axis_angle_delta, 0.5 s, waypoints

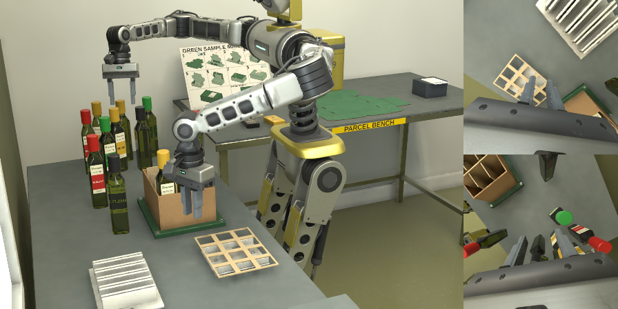R 499 -250 1035, 6 20 -98, 96 -30 0, 56. L 437 391 922, 0 0 -100, 52 -85 0, 22. Base. Camera 714 1587 1522, -28 -89 -35, -95 31 -3

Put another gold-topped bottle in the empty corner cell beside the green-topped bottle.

right position: 2.2 -9.3 -2.1; rotation: -0.99 -0.06 -0.16 0.2
base: 0.0 0.0 0.0
